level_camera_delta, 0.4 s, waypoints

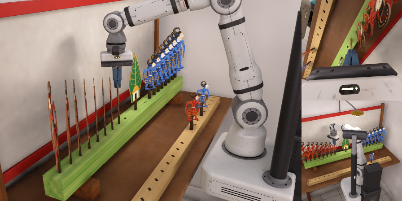R -122 376 1084, 0 100 -1, -98 0 -19, 2. Base. Camera 1468, 0 38 93, 100 0 0

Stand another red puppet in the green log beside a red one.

R500502500500500500498
